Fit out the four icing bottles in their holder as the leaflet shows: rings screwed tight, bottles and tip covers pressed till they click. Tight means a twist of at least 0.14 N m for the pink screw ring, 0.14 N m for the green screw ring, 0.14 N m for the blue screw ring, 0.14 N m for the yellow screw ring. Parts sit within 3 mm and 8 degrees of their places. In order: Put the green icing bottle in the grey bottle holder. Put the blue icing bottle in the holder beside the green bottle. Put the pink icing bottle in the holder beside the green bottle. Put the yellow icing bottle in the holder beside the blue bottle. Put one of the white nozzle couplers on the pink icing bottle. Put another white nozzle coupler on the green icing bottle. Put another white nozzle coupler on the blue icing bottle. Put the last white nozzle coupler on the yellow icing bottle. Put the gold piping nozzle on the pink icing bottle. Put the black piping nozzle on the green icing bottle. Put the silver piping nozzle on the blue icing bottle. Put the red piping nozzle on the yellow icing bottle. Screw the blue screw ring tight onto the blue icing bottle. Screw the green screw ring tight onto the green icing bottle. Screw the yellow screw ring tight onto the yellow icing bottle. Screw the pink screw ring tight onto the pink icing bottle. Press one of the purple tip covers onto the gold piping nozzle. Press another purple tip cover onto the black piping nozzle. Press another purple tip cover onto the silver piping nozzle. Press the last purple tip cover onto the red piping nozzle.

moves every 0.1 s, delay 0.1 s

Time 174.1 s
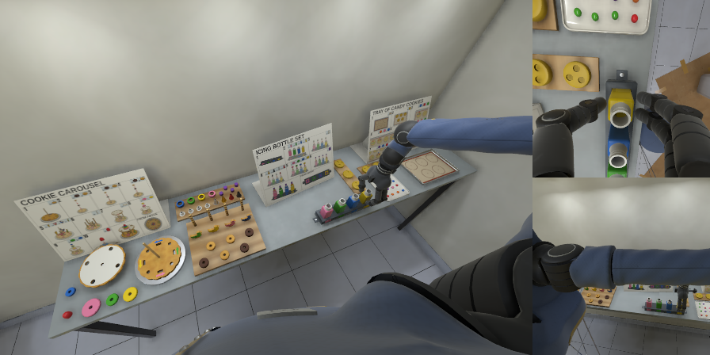C550 R621696389500600500536500407042t500467676i515531678m485531678e680552315 E485550

R493463498t500511500i500489500m500488500e501491499
R484453497t500498500i500488500m500488500e500488502
R470453497t500504499i500496499m500496499
R456459496t500514496i500491497m500491497
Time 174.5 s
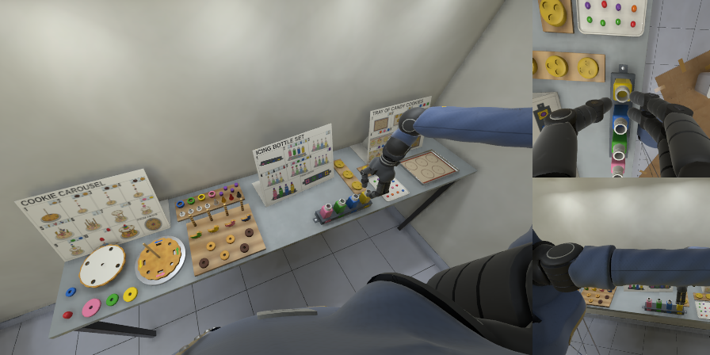C550 R612678389500600501536501407025t500473676i515520677m485519678e682548312 E485550

R446468495t500509500i500497500m500498500
R441476495t500501500i500497500m500497500e476490540
R438481494t500505498i500491498m500491498e469489547
R438484494t500499501i500501501m500501501e466491548
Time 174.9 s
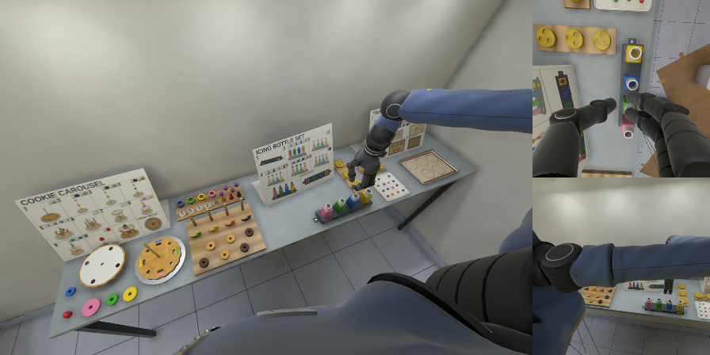C550 R588668387500600501536501407009t500482674i515513676m485513676e675544325 E485550

R437488493t500508498i500496499m500496499e464493548
R437491493t500497503i500505502m500505502e461494548
R436492494t500501500i500499500m500499500e456496549
R436493495499501500500t500497502i500503501m500504501e453497549
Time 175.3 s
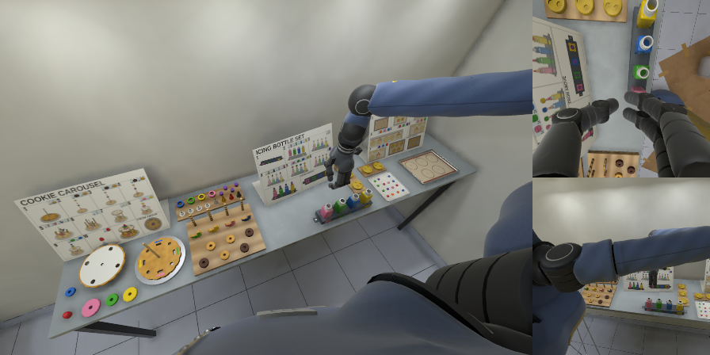C550 R561664384500600500536500407010t500483676i515515677m485514677e660541343 E485550

R438496494i500502501e450495547
R437497494e447498545
R437498494e446499542
R438500493e444501539
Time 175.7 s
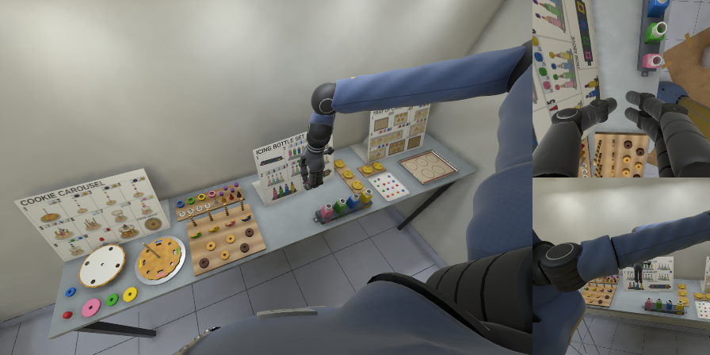C550 R538664382501600500535500406013t500481676i515517678m485517678e639540361 E485550

R438501494e442504536
R438501494e441505533
R437502494e438504531
R437503494501501501500
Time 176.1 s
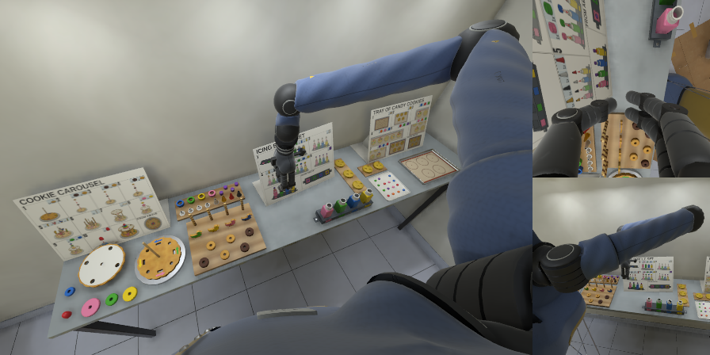C550 R508666379500600500535499406013t500481676i515517678m485517678e614542375 E485550

R438506493
R439506494
R439506495e436509516
R438507494e435508514
